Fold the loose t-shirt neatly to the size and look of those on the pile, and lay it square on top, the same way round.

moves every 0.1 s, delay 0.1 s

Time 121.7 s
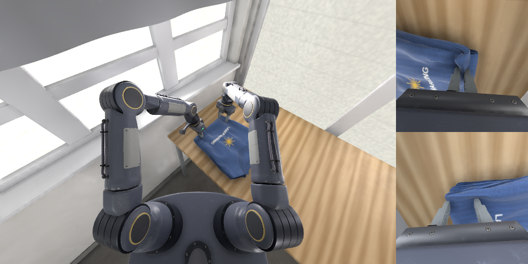C555 R540679403497600493569497428051e553589336 L504677368529596499433521571008e446569326 E500554

hold
hold
R500502498500500500495
hold
hold
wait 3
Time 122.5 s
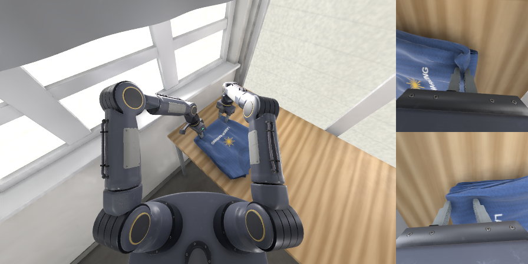C555 R540679403497600493569497428047e553589336 L504677369529596499433521571008e446569326 E500554

R501502499500500500494
hold
hold
hold
R500502498500500499494
hold
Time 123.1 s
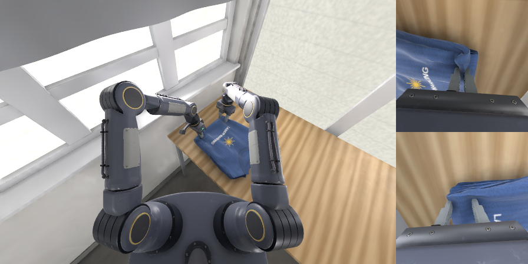C554 R540679403497600493569497428037e553589336 L504677369529596499433521571008e446569326 E500554

R500502499500500500500
hold
R500502499500500500494
hold
hold
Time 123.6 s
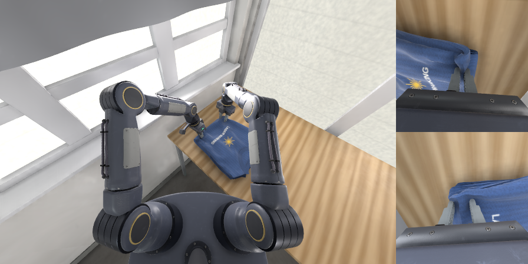C554 R540679403497600493569497428032e553589336 L504677369529596499433521571008e446569326 E500554

hold
R500502499500500500494
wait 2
R500501499
R500502499500500500494
R500502499
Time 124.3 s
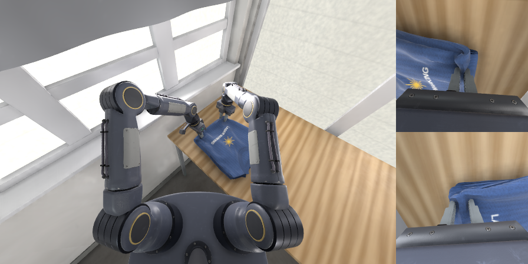C554 R540679403497600493569497428022e552589336 L504677369529596499433521571008e446569326 E500554

hold
hold
R500502499500500500493
hold
R500502499500500500492
R500501499500500500492
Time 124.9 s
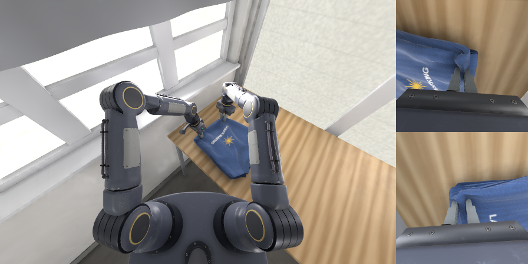C554 R540679403498600493569496428012e552589336 L504677369529596499433521571008e446569326 E500554

R500502499500500500495
R500502499500500500495
R500502499500500500495
R500502499500500501495
hold
hold
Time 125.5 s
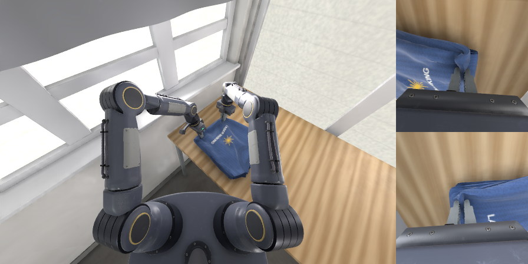C554 R540679403497600493569497428009e553589336 L504677369529596499433521571008e446569326 E500554

hold
R500501498
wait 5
R499502499500500500510
R499502499500500499506
R500502499500501499512
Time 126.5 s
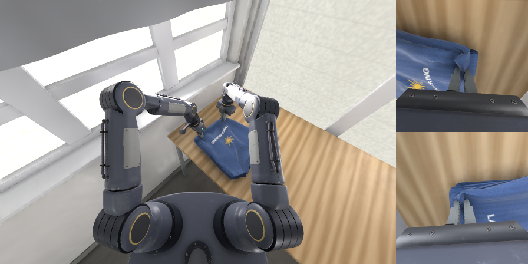C555 R540679403497600493569497428008e553589336 L504677369529596499433521571008e446569326 E500554

hold
R500501498
R500501498
R500502498500500500506
hold
